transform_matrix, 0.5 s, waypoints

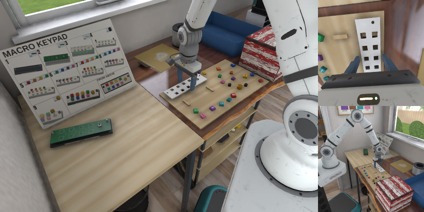R 457 -290 32, 1 -1 -100, 92 -40 1, 69. Base. Camera 202 366 577, 37 -61 -70, -87 -49 -4
matrix: 0.396 0.918 0.006 0.457 0.918 -0.396 -0.005 -0.290 -0.002 0.007 -1.000 0.032; gripper: 0.069
base: 0.000 0.000 0.000

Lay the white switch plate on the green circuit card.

matrix: 0.396 0.918 0.007 0.457 0.918 -0.396 -0.006 -0.290 -0.003 0.008 -1.000 0.029; gripper: 0.045
